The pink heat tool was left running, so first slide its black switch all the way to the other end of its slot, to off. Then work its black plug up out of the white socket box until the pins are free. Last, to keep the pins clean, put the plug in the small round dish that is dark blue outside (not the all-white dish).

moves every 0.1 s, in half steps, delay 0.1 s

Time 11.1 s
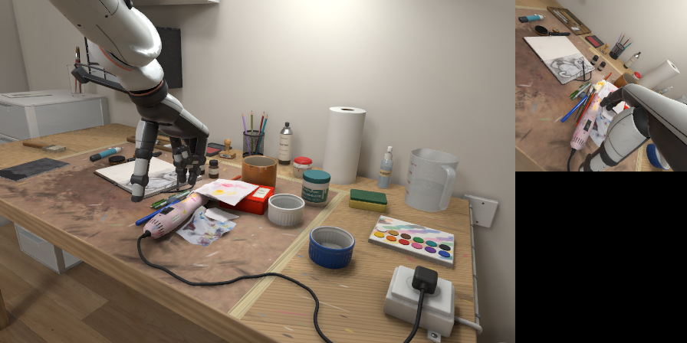C520 R456567407494599488541514590129t522493677i533641678m509645678r486557594l469556585e436455290

R585462462500536498500t499510500i500490500m500488500
R600464455500544496500t499510499i500488500m500488500
R608466452499548494500t500512500i500488500m500488500
R614474449499550494500t500511500i500488500m500488500
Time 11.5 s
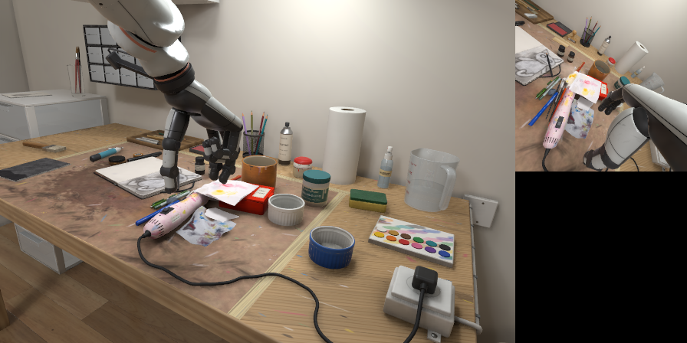C520 R476560399493599491566512574096t521509677i533624678m509628678r486557594l469556585e438452285

R618480451499550494500t500511500i500488500m500488500
R618490449499552494500t500509500i500488500m500488500
R618496449499552492500t500509500i500495500m500489500
R616498449499552492500t500502500i500496500m500495500
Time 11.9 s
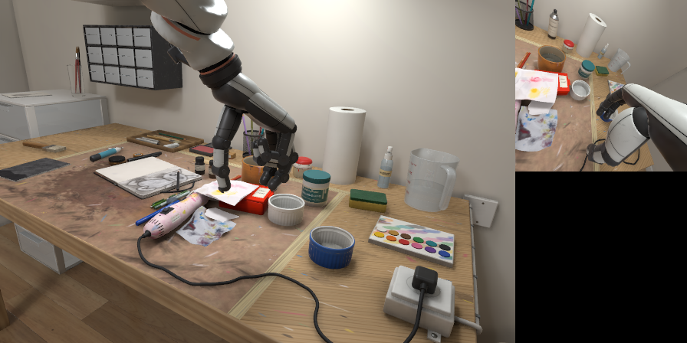C520 R501556389492600495590509544068t521522677i533609678m509612678r486557594l469556585e443452283

R618498449499554492500t500502500m500496500
R616500449499554494500l501500499
R618500449499554494500t501509499i500495499m500495499r500500497l501500497
R616504449499550492500t500501500i500499500m500499500r500500499l501500500
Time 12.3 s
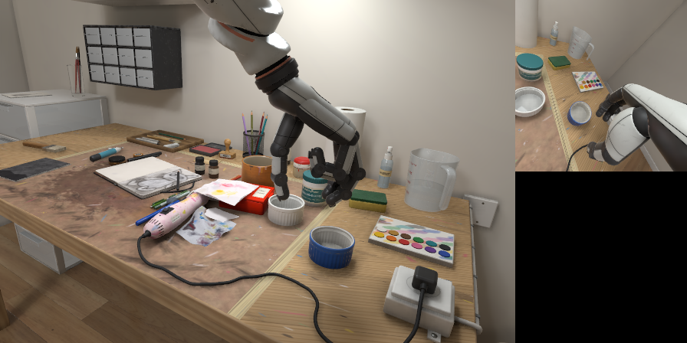C520 R527556378494600498600506504061t521525677i533606678m509607678r486557594l470556585e451455286

R612510449499548492500t499500500i500501500m500501500r500500501
R606520452499546494500t499497500
R602528456499544494500t500499500
R597534459497538494500
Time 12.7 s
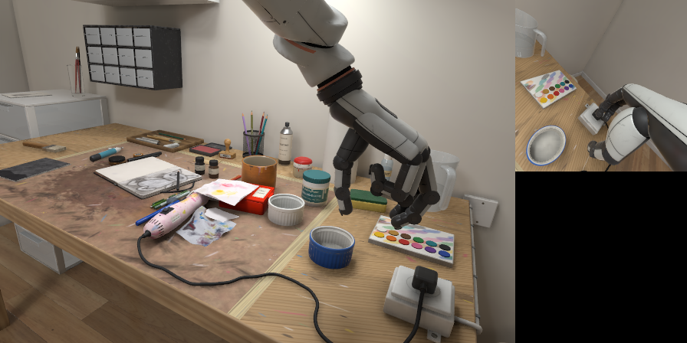C520 R552559368497600500595503468059t521526677i534606678m509607678r486557594l470556585e462464292

R585536462500532496500
R562530472500522496500
R538520480500514496500
R519508490500508496500
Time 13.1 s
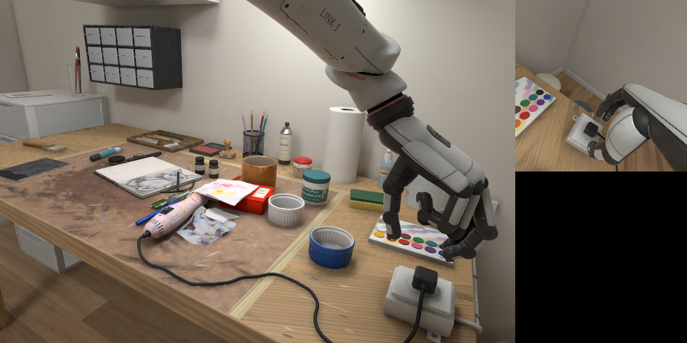C520 R569567362499600500586501449059t521526677i534606678m509607678r486557594l470556585e473476297

R508504495
hold
hold
R498498498500500500500
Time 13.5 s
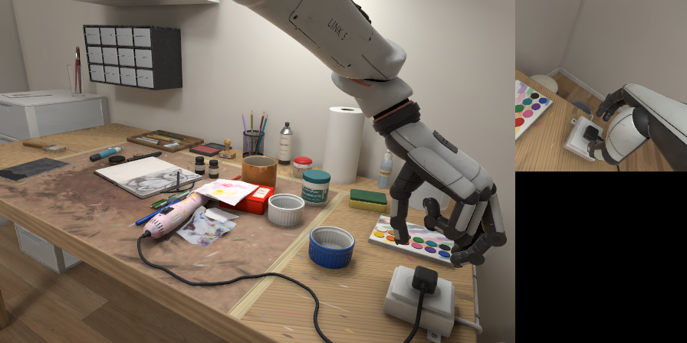C520 R571568361500600500585500447059t521526677i534606678m509607678r486557594l470556585e475478297

hold
R500500498t500503500i500498500m500497500
R499514492500498500500t500504500i500499500m500499500r500500499
R501528488500496500500t501516497i499493499m500493498r500500497l500500497
R501536488500496500500t500502500i500497500m500497500r500500499l500499500
R501536488502496500500t500509498i500495499m500495499r500500499l500500499
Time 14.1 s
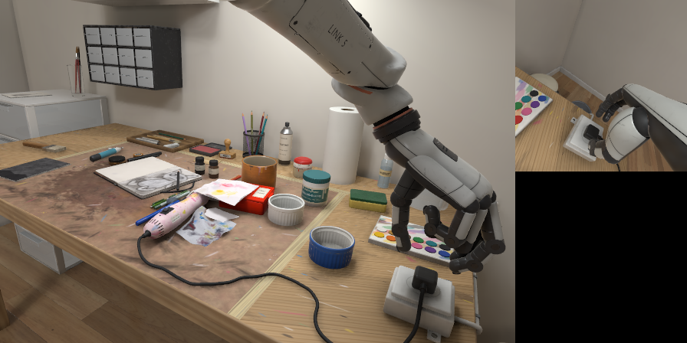C520 R571571360500600500585500448050t522532676i533604678m509604677r486557593l470556584e475478297

R499532492t499494501i501501500m500501501r500500502l500500501
R498524496i500501501
R498522498i500502501r500500501
R500520498
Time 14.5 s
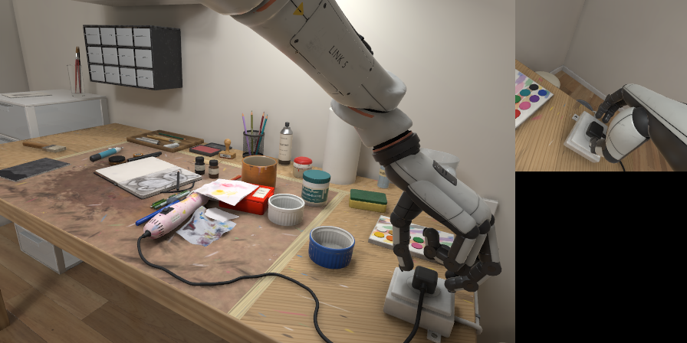C520 R571579358500600500586501450047t521533676i534602678m509602677r486557594l469555584e476479297

R500512498
R498502500
hold
hold
